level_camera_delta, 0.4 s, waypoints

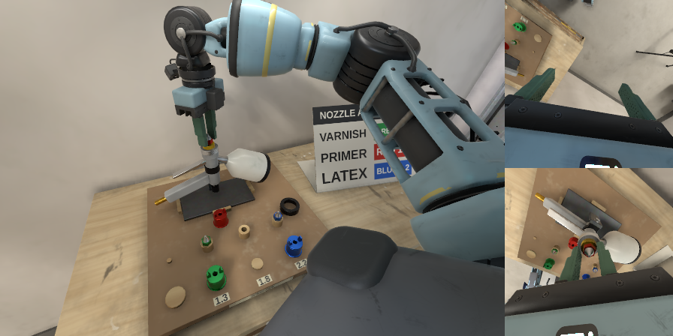R -105 237 426, 0 100 0, 41 0 91, 28. L -312 39 -40, 0 100 0, -70 0 -71, 110. Base. Head -46 38. Camera 458, 0 61 79, 100 0 0

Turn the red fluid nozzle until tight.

R500500500500405500500 L500500500 B500500500
